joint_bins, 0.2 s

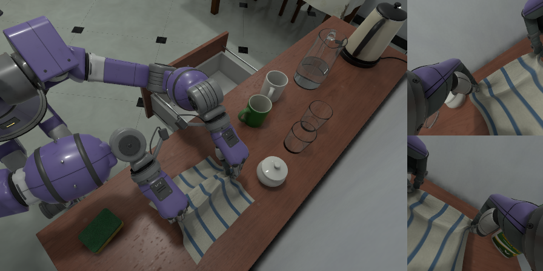R joints 137 -14 -95 64 -127 80 -94, 619 197 938, 23 2 -97, 97 -6 23, 0, tips 15 36 125, 17 50 125, 6 45 63, -10 43 55. L joints 84 55 -17 95 56 -78 13, 627 368 934, 20 -4 -98, -98 4 -20, 0, tips 16 -48 124, 16 -64 125, 6 -45 63, -10 -42 56. Torso joints 281. Camera 728 101 1545, -32 41 -85, 70 71 8

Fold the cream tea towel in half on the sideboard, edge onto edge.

134 130 125 121 119 118 123 0 128 128 128 128 128 128 128 128 128 128 128 128 141 119 125 122 118 134 128 0 128 128 128 128 128 128 128 128 128 128 126 127 128
